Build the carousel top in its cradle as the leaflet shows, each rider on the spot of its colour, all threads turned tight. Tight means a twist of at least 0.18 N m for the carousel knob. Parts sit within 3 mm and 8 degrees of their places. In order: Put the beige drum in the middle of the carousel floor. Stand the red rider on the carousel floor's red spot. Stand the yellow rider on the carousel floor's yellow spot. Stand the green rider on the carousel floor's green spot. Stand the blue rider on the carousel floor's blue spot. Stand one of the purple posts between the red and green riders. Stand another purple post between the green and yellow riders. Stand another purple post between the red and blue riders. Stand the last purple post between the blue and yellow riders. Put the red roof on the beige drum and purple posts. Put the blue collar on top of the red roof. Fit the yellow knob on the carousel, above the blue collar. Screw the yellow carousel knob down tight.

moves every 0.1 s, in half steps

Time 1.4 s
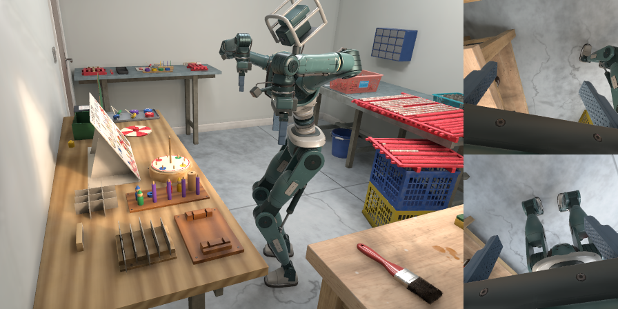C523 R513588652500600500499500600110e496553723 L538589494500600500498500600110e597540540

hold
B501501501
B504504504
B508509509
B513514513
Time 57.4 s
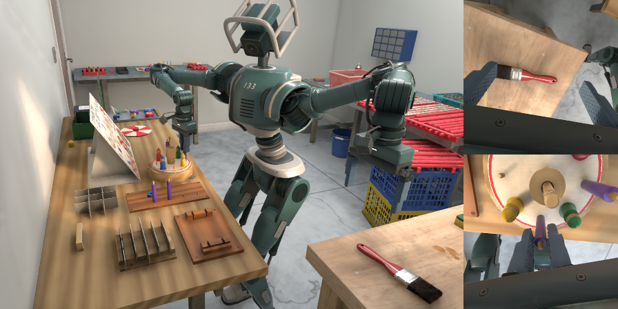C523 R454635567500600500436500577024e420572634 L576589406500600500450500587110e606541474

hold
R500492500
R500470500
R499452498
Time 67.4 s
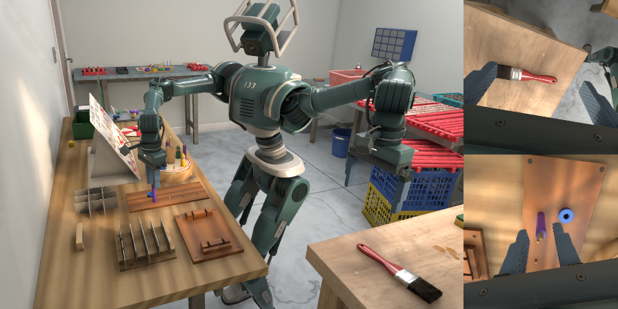C523 R436640502500600500436500576033e432577577 L576589406500600500450500587110e606540474

R501528502
R500510500
hold
hold
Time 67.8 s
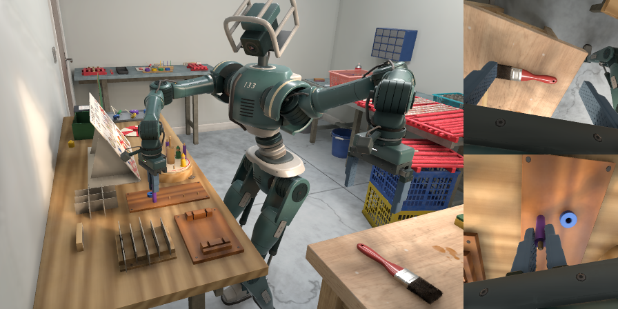C523 R436644502500600501436500576013e432579576 L576589406500600500450500587110e606540474

hold
R500496500
R500480500
R501464506
R507460526499498498500
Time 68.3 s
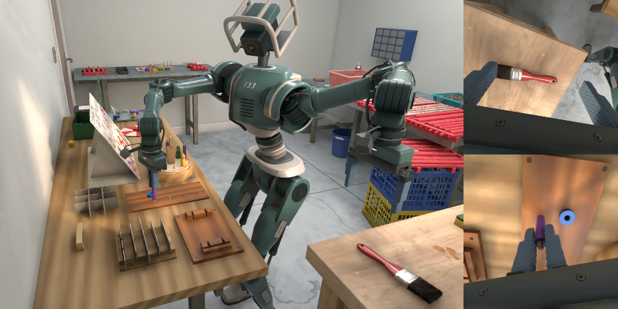C523 R436640503500600500436500576013e431576577 L576589406500600500450500587110e606540474

R514466549499496498500
R520470573500494500500
R524470589500492500500
R525472595502492499500
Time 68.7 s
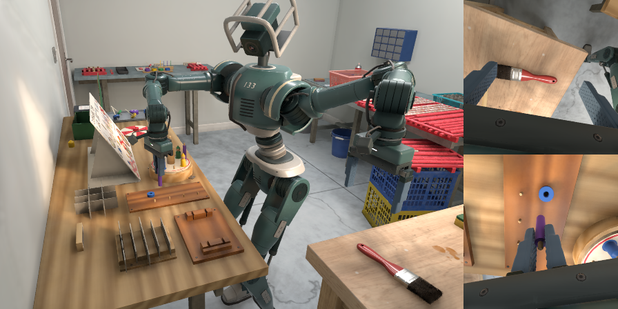C523 R439633516500600499432500574013e425572590 L576589406500600500450500587110e606540474

R526474597502492499500
R524478598502492499500
R520480598502492499500
R515488589501494497500
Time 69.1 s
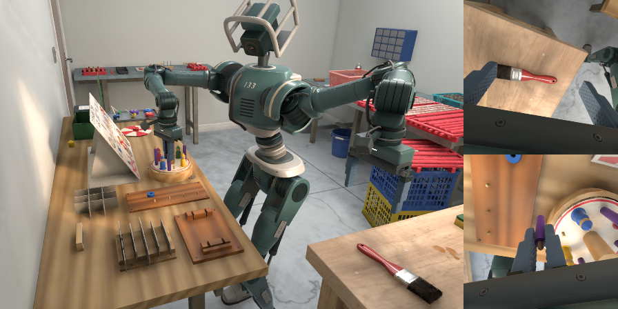C523 R444629537500600499428500570013e420569608 L576589406500600500450500587110e606540474

R510494576502494499500
R505506549502496499500
R502514526502496499500
hold
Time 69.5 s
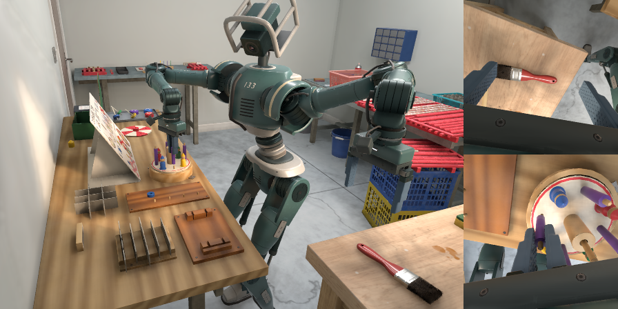C523 R446629548500600500426500567013e419569618 L576589406500600500450500587110e606540474

R499504503
hold
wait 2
R503504501498500501500
R503508501
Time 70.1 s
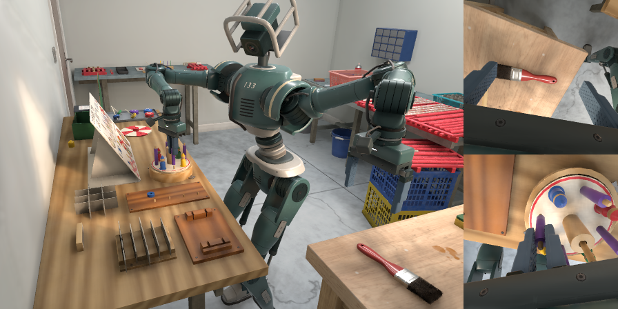C523 R446630548500600500426500567013e419570618 L576589406500600500450500587110e606540474

R503510501
R500510500
R500512500
R500512500
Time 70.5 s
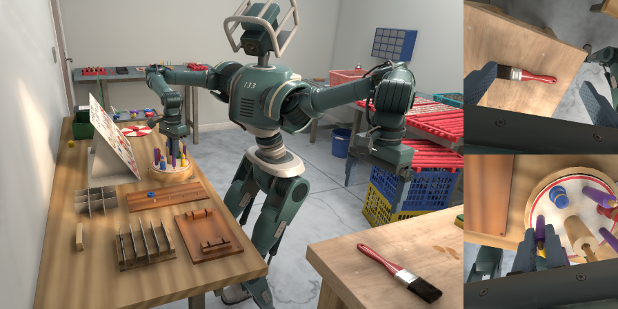C523 R446632549500600499426500567013e419571618 L576589406500600500450500587110e606540474

R500510500
R500510500e501494497
R500510500e501494497
R500508500e500500500
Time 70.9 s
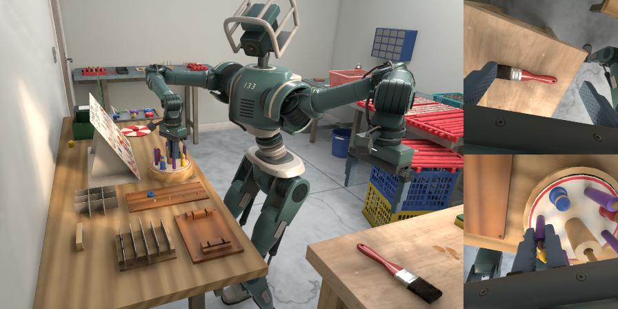C523 R446635549500600499426500567013e419571618 L576589406500600500450500587110e606541474

Re500504500
hold
hold
R501504502500500500517
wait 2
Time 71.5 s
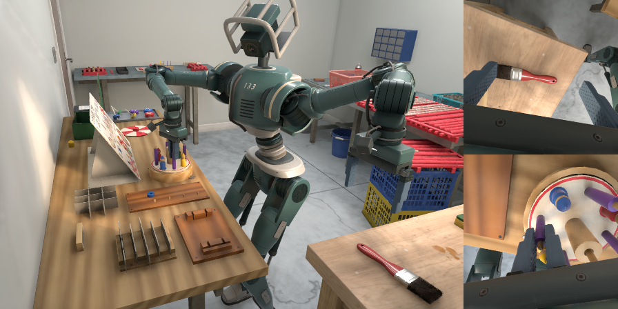C523 R446635549500600499426500567013e419571618 L576589406500600500450500587110e606541474

hold
hold
hold
hold
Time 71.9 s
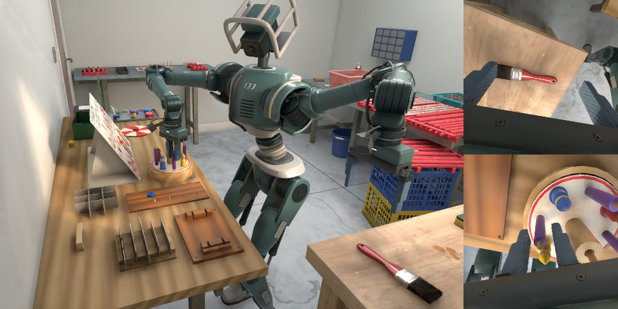C523 R446635549500600499426500567030e419571618 L576589406500600500450500587110e606541474

hold
R500494500
R500474500500504500500
R498446501501508502520
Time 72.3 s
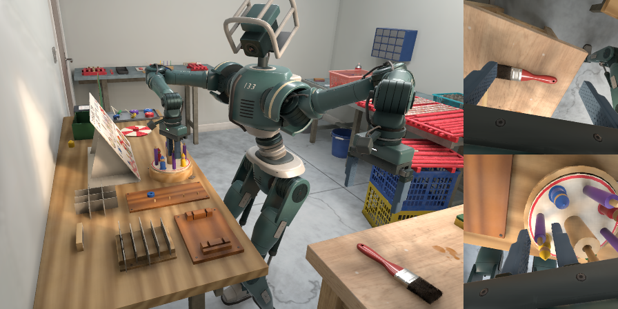C523 R446632549500600499427500568030e419570618 L576589406500600500450500587110e606541474

R495418507501514502500
R490402519500520500500
R477402539500524500500
R467418558500526500500
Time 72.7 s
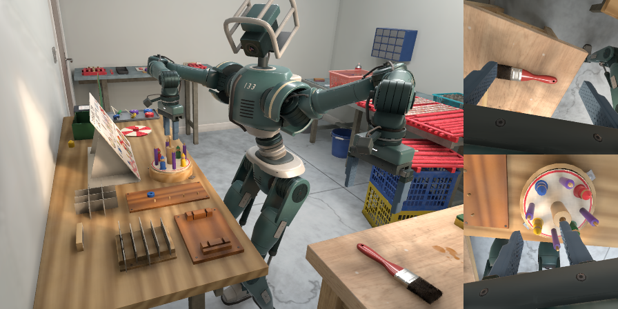C523 R443612555499600499437500578050e420561624 L576589406500600500450500587110e606541474

R458446579500526500500
R451472591502526499500e522496602
R447496598502524499500e529508607
R446512600502524499500
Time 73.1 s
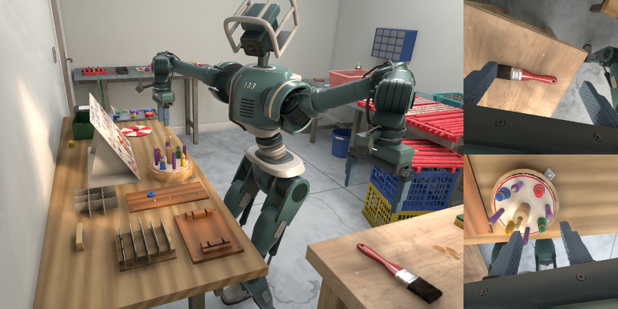C523 R433607573500600499453500588050e424560645 L576589406500600500450500587110e606541474

R448524599502524499500
R447528598501524502500
R448530595501524502500
R448530595500524500500
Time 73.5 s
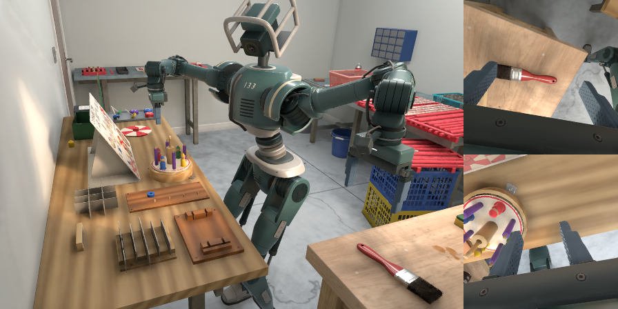C523 R421613594499600499469500595050e434567665 L576589406500600500450500587110e606541474

R446530596502526499500
R446528596503526501500
R446526596503524501500
R447526598500524500500
